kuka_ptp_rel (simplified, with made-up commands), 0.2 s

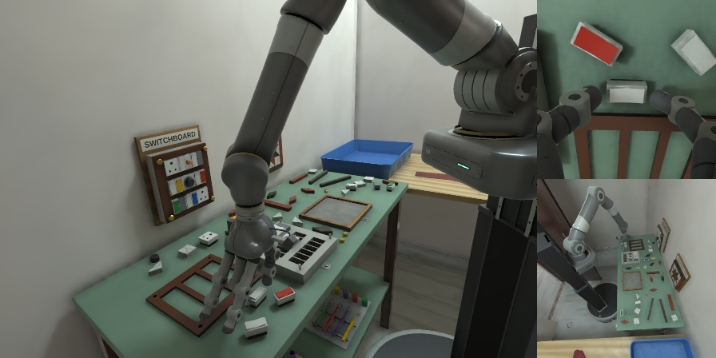R joints -13 50 -4 104 3 30 -61, 589 99 862, 2 3 -100, 58 81 4, 51, tips 0 -38 175, 30 122 159, 0 36 178, -30 123 159. Torso joints 869. Base. Camera 532 602 1291, 2 -94 -33, -100 0 -8

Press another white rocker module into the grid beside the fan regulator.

PTP_REL {A1 0.10, A2 0.72, A3 0.14, A4 -0.27, A5 0.14, A6 -0.53, A7 0.12}
GRIP(51.6)
